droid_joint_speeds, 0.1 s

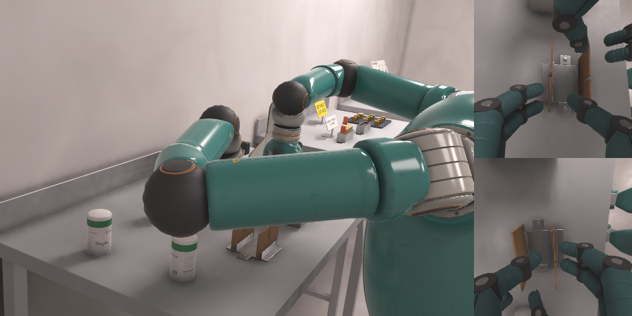R joints 102 42 -77 115 -85 85 91, 359 -20 965, 1 0 -100, -100 -6 -1, 21, tips 0 -22 144, 12 16 146, -12 16 146. L joints 73 58 -55 117 -88 68 -107, 410 52 959, 2 -50 -86, -100 -5 1, 27, tips 0 25 145, 12 -19 146, -12 -19 146. Torso joints 472. Base. Camera -56 915 1355, 47 -84 -28, -85 -51 9

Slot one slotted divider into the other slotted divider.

[0.00, 0.00, 0.00, 0.00, 0.00, 0.00, 0.00, 0.94, 0.000, 0.089, -0.033, 0.000, -0.064, -0.021, 0.000, -0.064, -0.021, 0.00, 0.00, 0.00, 0.00, 0.00, 0.00, 0.00, 0.87, 0.000, -0.051, -0.025, 0.000, 0.054, -0.015, 0.000, 0.042, -0.013, 0.000, 0.000, 0.000, 0.00]
